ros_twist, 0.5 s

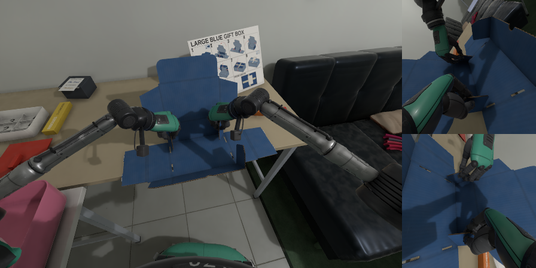R 547 -37 872, 28 -12 -95, 36 93 -1, 0, tips 14 38 123, 21 48 124, 4 52 124, -12 56 122, -28 49 109. L 486 145 874, 27 13 -95, -44 90 0, 0, tips 16 -40 123, 21 -51 126, 5 -52 124, -12 -53 121, -28 -49 109. Base. Head 3 45. Camera 117 6 1332, 65 4 -76, 6 -100 0

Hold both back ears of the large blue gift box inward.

right_twist: {linear: {x: -0.043, y: -0.069, z: -0.035}, angular: {x: -0.14, y: -0.36, z: -0.03}}
right_gripper: {position: 0.000}
right_thumb: {thumb_x: 0.002, thumb_y: 0.000, thumb_z: 0.002}
right_index: {index_x: -0.001, index_y: -0.002, index_z: -0.002}
right_middle: {middle_x: 0.000, middle_y: 0.000, middle_z: 0.000}
right_ring: {ring_x: 0.000, ring_y: 0.003, ring_z: 0.000}
right_little: {little_x: 0.000, little_y: 0.000, little_z: 0.000}
left_twist: {linear: {x: -0.043, y: -0.070, z: -0.035}, angular: {x: 0.17, y: -0.34, z: 0.01}}
left_gripper: {position: 0.000}
left_thumb: {thumb_x: -0.001, thumb_y: 0.002, thumb_z: 0.002}
left_index: {index_x: -0.001, index_y: 0.003, index_z: 0.000}
left_middle: {middle_x: 0.000, middle_y: -0.003, middle_z: 0.001}
left_ring: {ring_x: 0.002, ring_y: 0.002, ring_z: -0.001}
left_little: {little_x: 0.000, little_y: 0.000, little_z: 0.000}
cmd_vel: {linear: {x: 0.000, y: 0.000}, angular: {z: 0.000}}
head: {pan: 0.00, tilt: 0.00}
